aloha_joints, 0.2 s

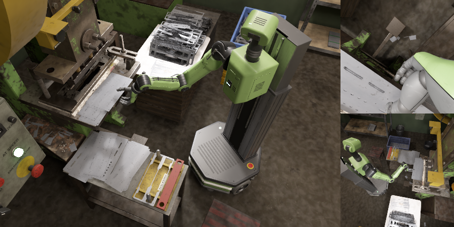R joints 24 22 100 -94 -136, 585 -406 770, 68 -68 -29, -13 27 -95, 49, tips 15 14 124, 21 77 125, 4 79 125, -12 79 121. Torso joints 528. Base. Camera 848 658 1978, -30 -53 -79, -88 48 1
[0.419, 0.389, 1.737, -1.642, -2.366, 0.51, 0.015, 0.014, 0.124, 0.021, 0.077, 0.125, 0.004, 0.079, 0.125, -0.012, 0.079, 0.121, 0.528, 0.000, 0.000, 0.000]

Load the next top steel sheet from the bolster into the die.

[0.407, 0.389, 1.754, -1.632, -2.360, 0.43, 0.015, 0.018, 0.124, 0.021, 0.073, 0.125, 0.004, 0.074, 0.125, -0.012, 0.074, 0.121, 0.528, 0.000, 0.000, 0.000]
